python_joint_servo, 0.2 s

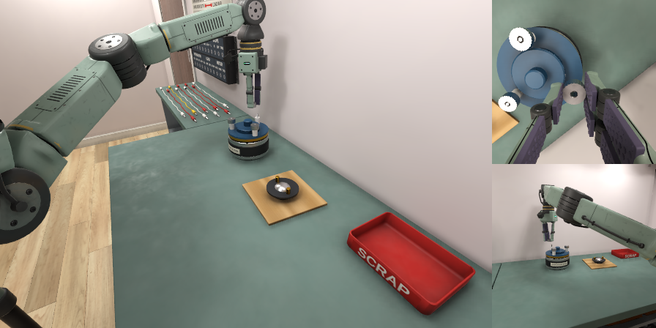R joints -34 113 92 52 70 102 -138, 861 68 161, 0 0 -100, 88 47 0, 23. Torso joints 584. Base. Camera 319 -466 403, 58 61 -54, 71 -70 -4
arm.servo_j([-0.594, 1.969, 1.611, 0.914, 1.226, 1.780, -2.408])
arm.gripper.move(0.023)
torso.move(0.584)
base.move(0.000, 0.000, 0.000)

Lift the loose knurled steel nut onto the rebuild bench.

arm.servo_j([-0.659, 1.962, 1.571, 0.956, 1.246, 1.793, -1.990])
arm.gripper.move(0.018)
